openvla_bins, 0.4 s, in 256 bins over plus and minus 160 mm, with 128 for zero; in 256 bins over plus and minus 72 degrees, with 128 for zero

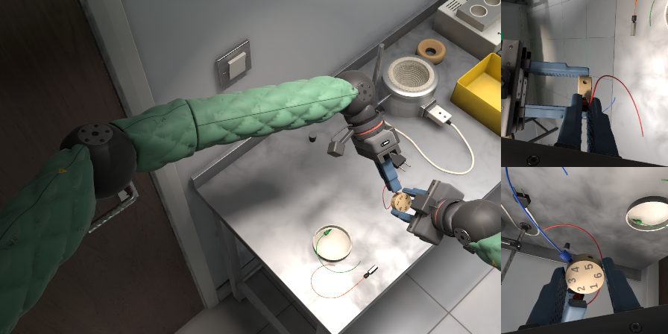R 312 74 1122, -36 -12 92, -49 87 -8, 39. L 289 36 1117, 45 85 26, -21 -19 96, 7. Camera 1190, -6 -53 -85

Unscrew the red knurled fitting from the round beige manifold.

128 128 128 128 128 128 68 128 128 128 128 128 128 1
